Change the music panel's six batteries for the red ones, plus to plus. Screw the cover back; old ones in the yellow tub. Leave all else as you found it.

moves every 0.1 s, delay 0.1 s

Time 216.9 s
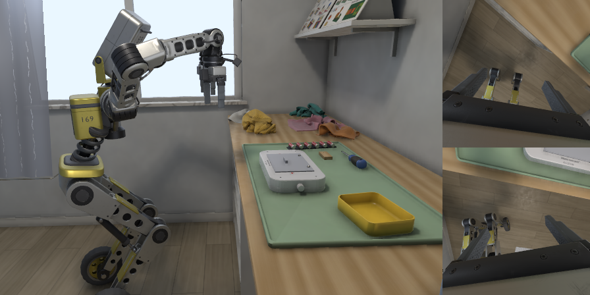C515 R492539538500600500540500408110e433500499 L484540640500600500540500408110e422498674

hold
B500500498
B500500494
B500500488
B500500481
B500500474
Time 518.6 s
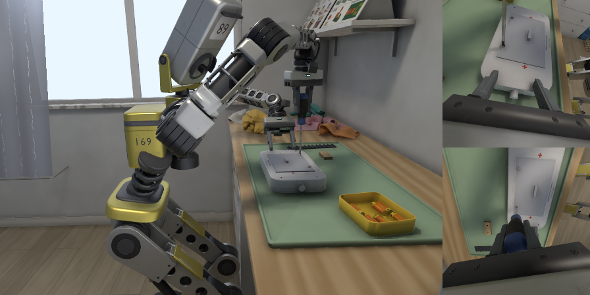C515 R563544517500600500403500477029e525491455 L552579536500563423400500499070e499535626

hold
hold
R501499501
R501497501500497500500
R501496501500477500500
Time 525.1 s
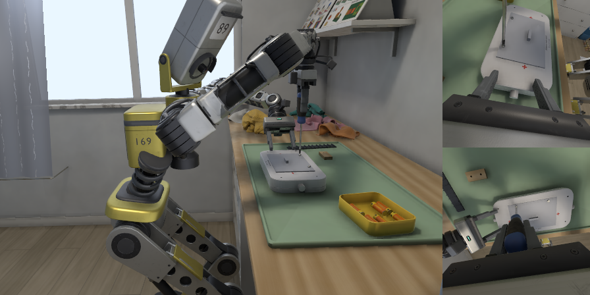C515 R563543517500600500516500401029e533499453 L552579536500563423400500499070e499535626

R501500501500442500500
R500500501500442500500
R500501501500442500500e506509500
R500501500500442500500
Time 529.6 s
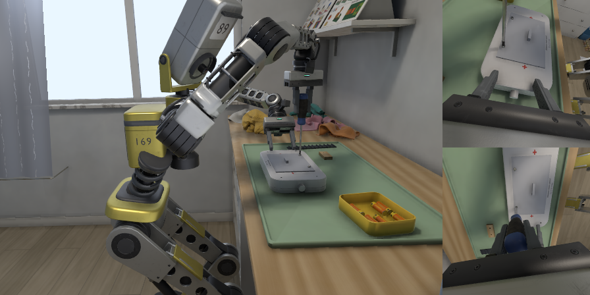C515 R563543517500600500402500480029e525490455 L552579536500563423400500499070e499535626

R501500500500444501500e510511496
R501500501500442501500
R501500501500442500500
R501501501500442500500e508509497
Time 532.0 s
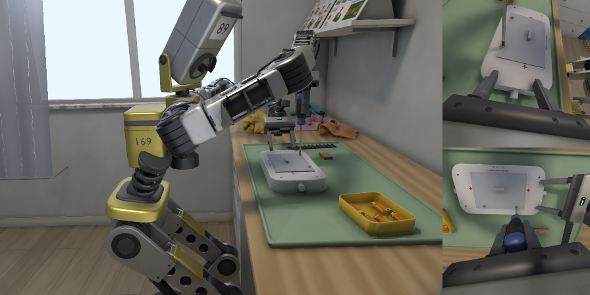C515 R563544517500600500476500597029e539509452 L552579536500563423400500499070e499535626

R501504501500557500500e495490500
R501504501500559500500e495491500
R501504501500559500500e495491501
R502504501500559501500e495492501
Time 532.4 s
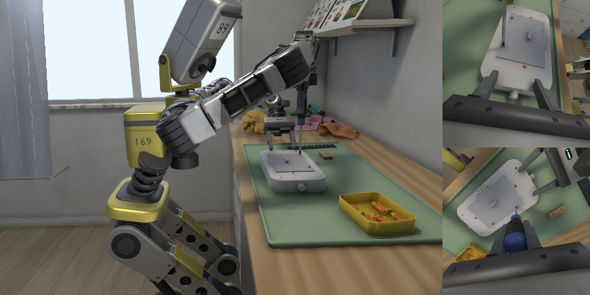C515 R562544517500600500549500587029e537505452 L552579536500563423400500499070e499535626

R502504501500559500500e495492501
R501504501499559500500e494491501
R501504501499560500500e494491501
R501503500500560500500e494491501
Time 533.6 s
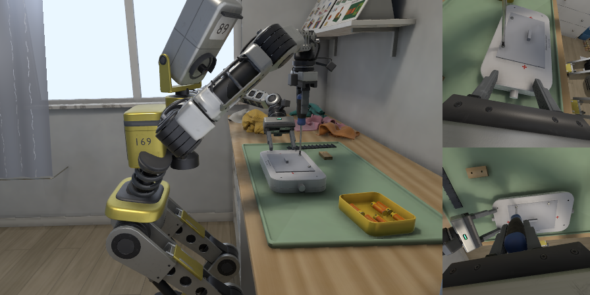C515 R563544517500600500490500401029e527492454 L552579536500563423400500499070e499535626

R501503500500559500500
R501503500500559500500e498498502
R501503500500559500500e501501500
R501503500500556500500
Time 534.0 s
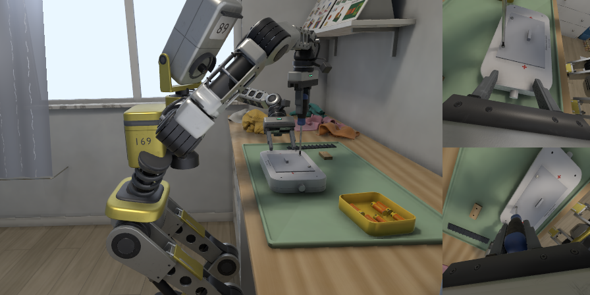C515 R563544517500600500424500435029e526491455 L552579536500563423400500499070e499535626

R501503500500536500500
hold
hold
hold
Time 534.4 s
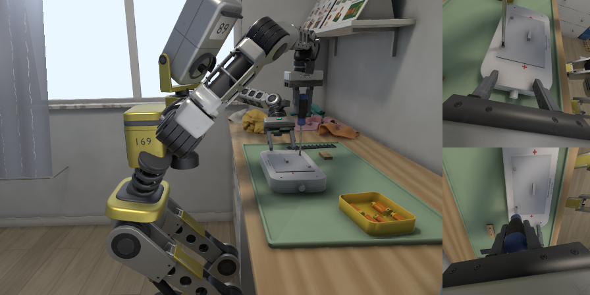C515 R563544517500600500402500482029e525490455 L552579536500563423400500499070e499535626

R501500501
R501497501500497500500
R501496501500477500500
R501498500500454500500e508507496
R501500500500444500500
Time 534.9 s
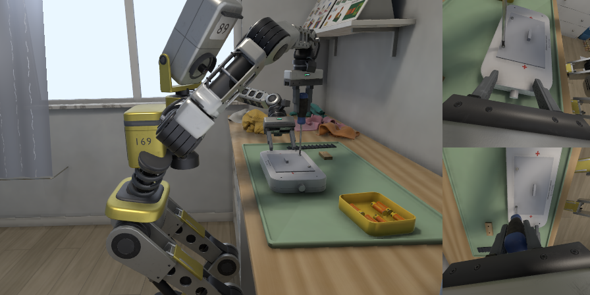C515 R563543517500600500405500468029e526491455 L552579536500563423400500499070e499535626

R501500500500442500500e509510496
R501501500500442501500
R501500501500442501500
R501500501500442500500e508509498
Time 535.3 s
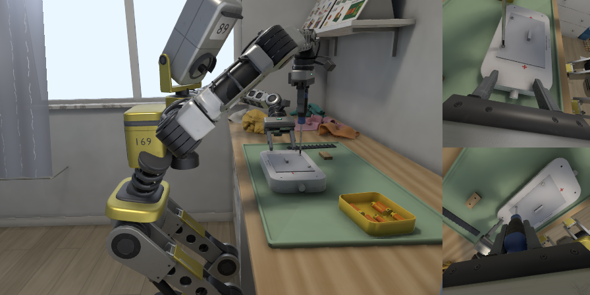C515 R563543517500600500473500404029e531497453 L552579536500563423400500499070e499535626

R500500500500442500500
R500501500500442500500
R501501500500442500500e506510499
R501500501500442500500
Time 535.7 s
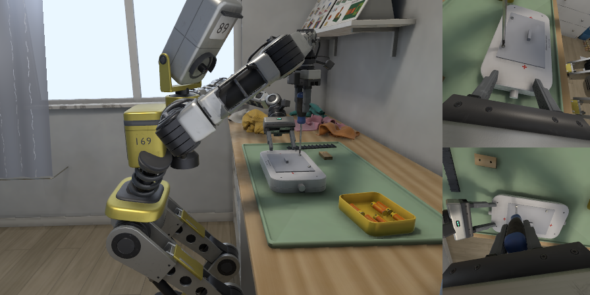C515 R563543517500600500547500412029e534500452 L552579536500563423400500499070e499535626

R500500501500442500500e505508500
R500501501500442500500
R500500500500442500500
R500501500500442500500e505508500
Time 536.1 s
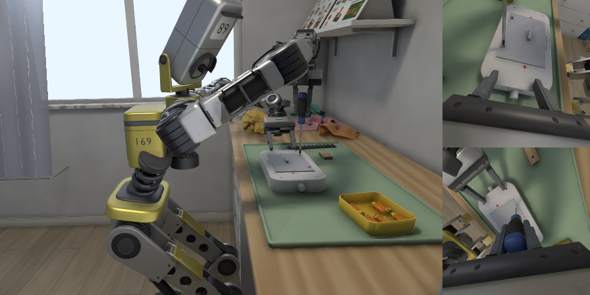C515 R563543517500600500598500479029e536504452 L552579536500563423400500499070e499535626

R500501500500442500500
R501500500500442500500e504507502
R501500500500442500500
R500501501500442500500e499499499
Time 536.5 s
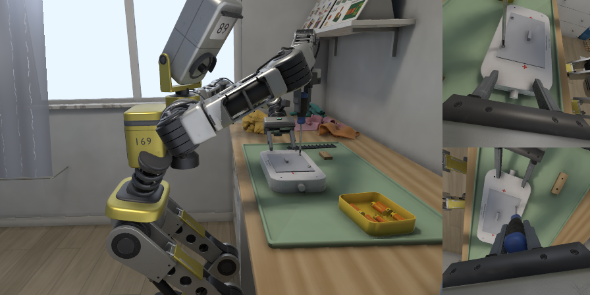C515 R563543517500600500579500561029e538508452 L552579536500563423400500499070e499535626

R500501500500442500500
R501500500500442500500e501502500
R501502500500445500500e499498499
R501505500500466500500
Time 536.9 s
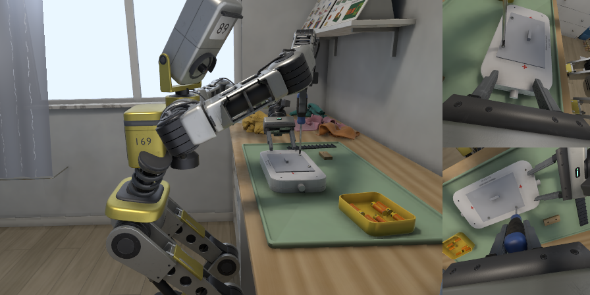C515 R563543517500600500504500600029e539509452 L552579536500563423400500499070e499535626

R501506500500492500500
R501504500500522500500e498496499
R501504501500546500500e496492499
R501504501500557500500e496492500
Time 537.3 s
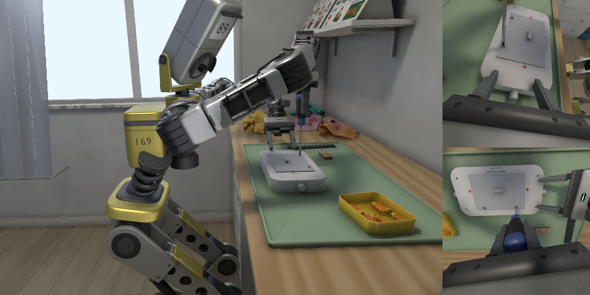C515 R563544517500600500488500599029e538508452 L552579536500563423400500499070e499535626

R501504501499559500500e495492501
R501504501499559500500e495492501
R501504500500559500500e495491500
R501504500500559500500e494491500
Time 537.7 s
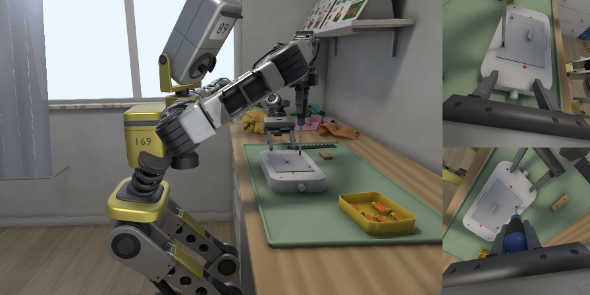C515 R563544517500600500567500574029e536504452 L552579536500563423400500499070e499535626

R501504501500560500500e494491502
R502504501499560501500e494491503
R502504501500559501500e494491503
R501503500500559500500e496494501
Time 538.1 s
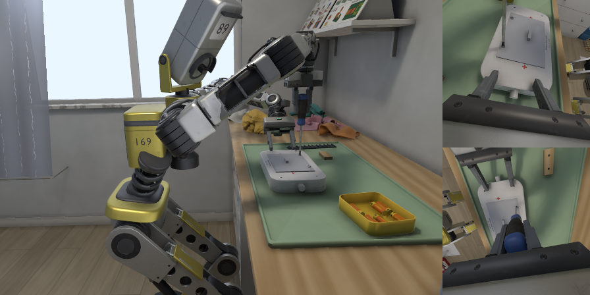C515 R563544517500600500600500497029e533500452 L552579536500563423400500499070e499535626

R501503500500559500500
R501503500500560500500e493491503
R501503500500560500500
R501503501499559500500e491489506
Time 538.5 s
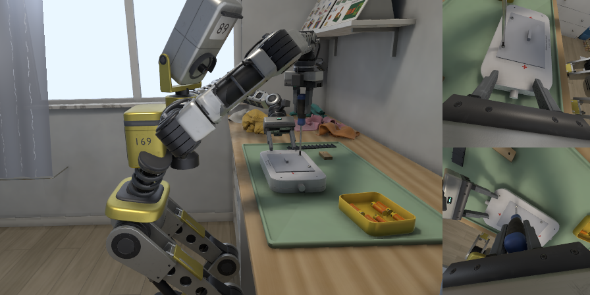C515 R563544517500600500562500421029e531496453 L552579536500563423400500499070e499535626

R501503501500559501500
R501503500500560500500e490489505
R501503500500559500500e494494503
R501503500500559500500
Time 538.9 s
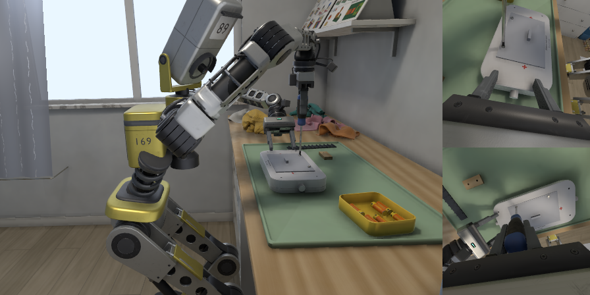C515 R563544517500600500479500402029e527492455 L552579536500563423400500499070e499535626

R501503500500560500500e501501500
R500503500500560500500
R501503500500555500500e501501499
R501503501500535500500
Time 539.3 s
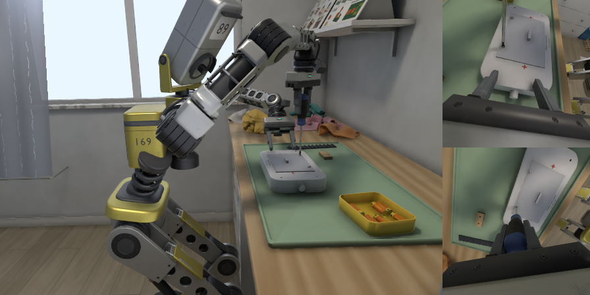C515 R563544517500600500412500453029e526491455 L552579536500563423400500499070e499535626

hold
R501503500500503500500
hold
hold
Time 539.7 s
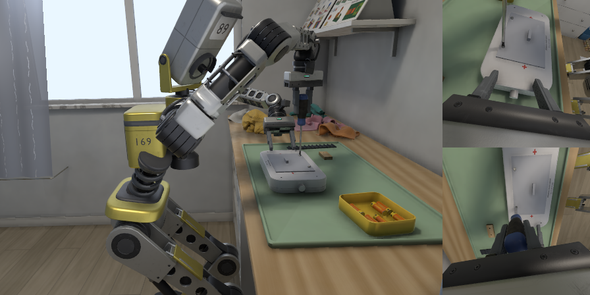C515 R563544517500600500402500482029e526491455 L552579536500563423400500499070e499535626

R501500501
R501497501500497500500
R501496501500477500500
R501498500500454500500e508508496
R501500500500444500500
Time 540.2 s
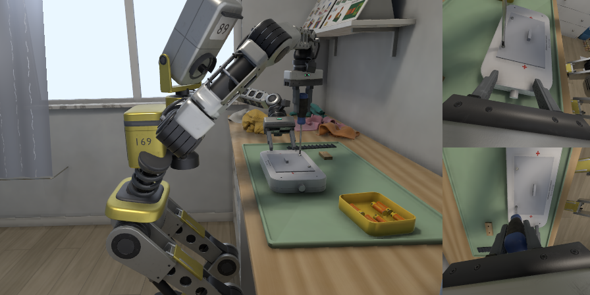C515 R563543517500600500409500459029e528493454 L552579536500563423400500499070e499535626

R501500500500442501500e509510496
R501500500500442501500
R501500501500442500500
R501501501500442500500e507510498
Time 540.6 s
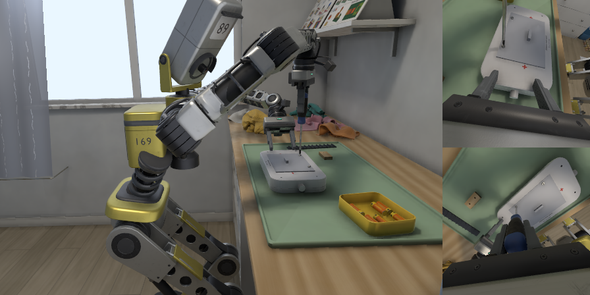C515 R563543517500600500462500407029e531496453 L552579536500563423400500499070e499535626

R500501500500442500500
R500500500500442500500
R501500500500442500500e506509500
R501501501500442500500
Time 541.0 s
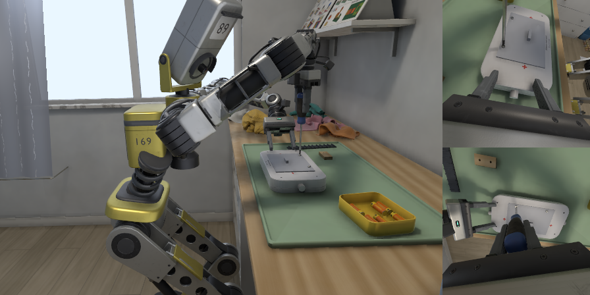C515 R563543517500600500547500412029e534501452 L552579536500563423400500499070e499535626

R500501501500442500500
R500501500500442500500e505508500
R500500500500442500500
R500500500500442500500e504507501
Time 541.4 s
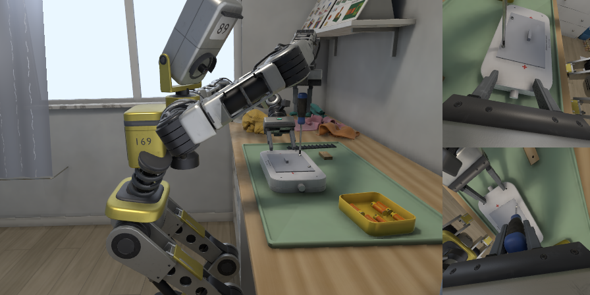C515 R563543517500600500598500479029e537505452 L552579536500563423400500499070e499535626

R501501501500442500500
R501500501500442500500e504507501
R500500500500442500500e500500500
R500500500500442500500e499498499
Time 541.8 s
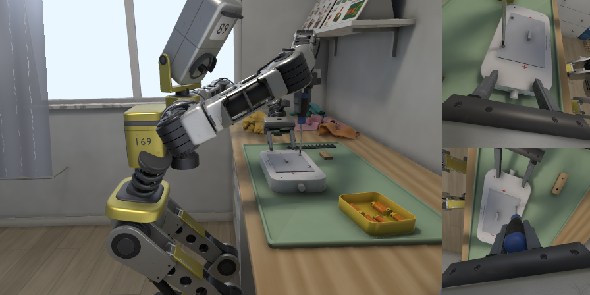C515 R563543517500600500579500561029e539509452 L552579536500563423400500499070e499535626

R501501500500442500500
R501501500500442500500e499499498
R501502500500445500500
R501503500500466500500e500501499
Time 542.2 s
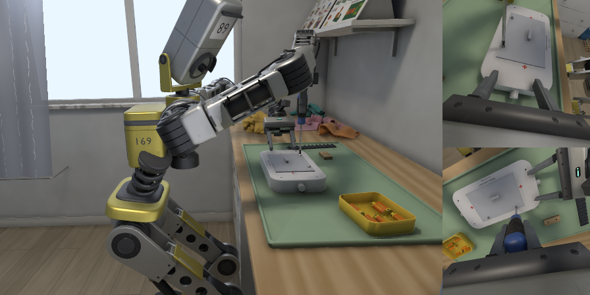C515 R563543517500600500504500600029e539509452 L552579536500563423400500499070e499535626

R501506500500492500500
R500505500500521500500
R501504500500544500500
R501504501500555501500e496492500
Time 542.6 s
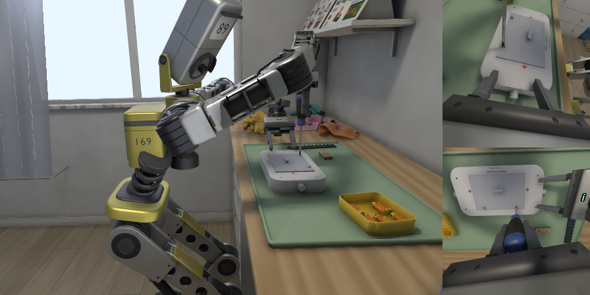C515 R563544517500600500488500599029e539509452 L552579536500563423400500499070e499535626

R501504501500557501500e495490500
R501504501499557500500e495491501
R501504501499557500500e495492501
R501504501500558500500e495492500
